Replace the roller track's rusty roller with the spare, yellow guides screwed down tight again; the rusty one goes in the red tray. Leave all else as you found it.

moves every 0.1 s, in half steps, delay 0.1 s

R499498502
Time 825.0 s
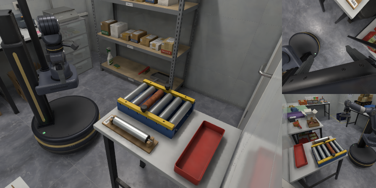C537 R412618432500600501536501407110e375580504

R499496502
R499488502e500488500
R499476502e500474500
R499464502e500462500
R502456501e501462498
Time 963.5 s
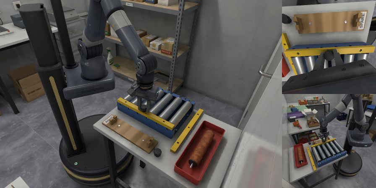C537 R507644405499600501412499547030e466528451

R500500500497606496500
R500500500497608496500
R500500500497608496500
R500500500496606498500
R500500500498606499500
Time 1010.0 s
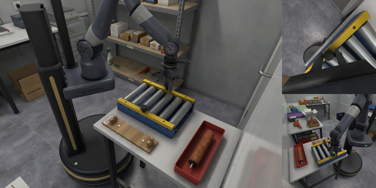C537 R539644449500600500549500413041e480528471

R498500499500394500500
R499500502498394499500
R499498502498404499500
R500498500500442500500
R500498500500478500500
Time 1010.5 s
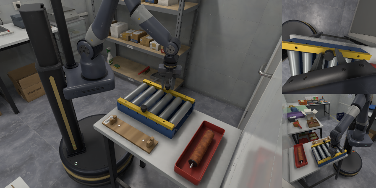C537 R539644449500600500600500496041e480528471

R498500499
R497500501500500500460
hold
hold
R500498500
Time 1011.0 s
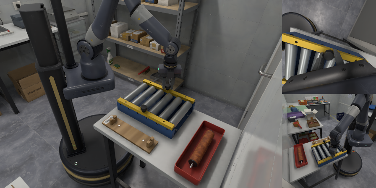C537 R539644449500600500600500500031e480528470

R500498500500512500500
R500498500500552500500
R500498500500590500500
R500498500500608500500
R500498500500608500500
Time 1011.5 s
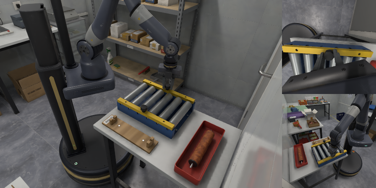C537 R539644449500600500590500456030e480528471

R500498500501610498500
R500498500501612498500
R500498500501610498500
R500498500501610498500
R500498500501612498500
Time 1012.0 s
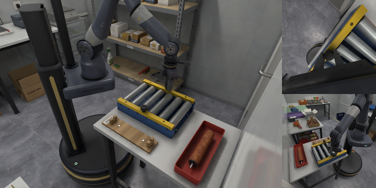C537 R539644449500600500509500400030e480528471

R500498500501612498500
R500498500501608498500
R500498500502612496500
R500498500502610496500
R500500500502610496500
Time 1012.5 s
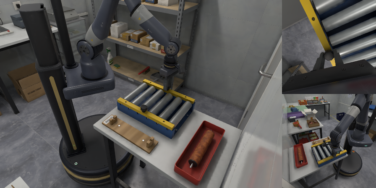C537 R539644449499600499419499441030e480528471

R500498500502612496500
R500498500502608496500
R500498500502596496500
R500498500500578496500
R500498500500566496500
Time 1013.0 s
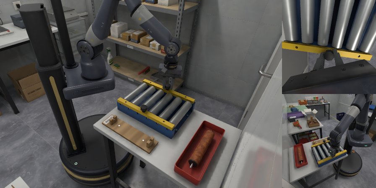C537 R539644449499600500403498525030e481528471

R500498500500554496500
R500498500499544497500
R500498500499534497500
R500498500499522497500
R500498500498512499500
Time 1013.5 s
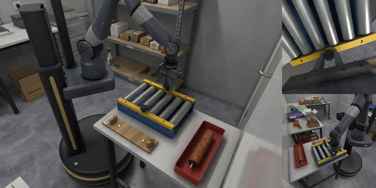C537 R539644449500600501425499566030e480528470

R500498500498508499500
R500498500498508499500
R500498500498510499500
hold
hold
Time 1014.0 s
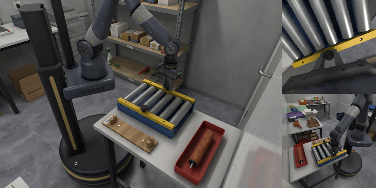C537 R539644449500600500428500569030e480528471

R498498499501506498516
hold
R498500499
hold
R500498500
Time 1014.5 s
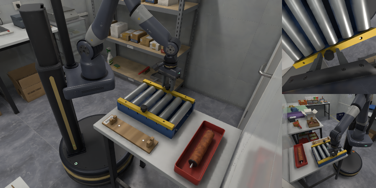C537 R539644449500600500429500571046e480528470

R499488502
R497474501
R495454502
R490436506
R476428517
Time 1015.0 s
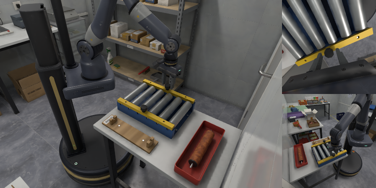C537 R538637449500600500430500571046e475524473

R462426528
R448428537
R444432542500500500524
R447442539
R455452533
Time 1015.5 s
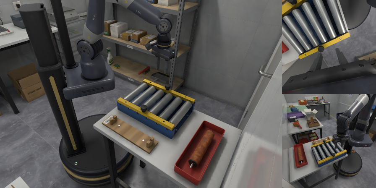C537 R527618458501600500430501571053e455516481

R466466523
R482482514
R493492505
hold
hold
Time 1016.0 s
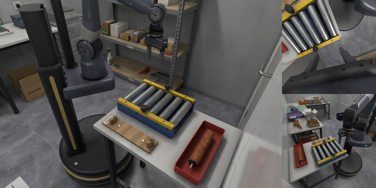C537 R520612462501600500430500571070e448514484

hold
hold
hold
hold
hold
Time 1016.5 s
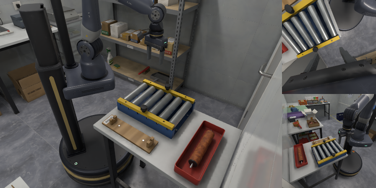C537 R521612462500600500430500571070e448514484

hold
hold
hold
hold
hold
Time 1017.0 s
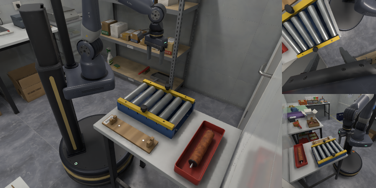C537 R521612462500600500430500571070e448514484

done
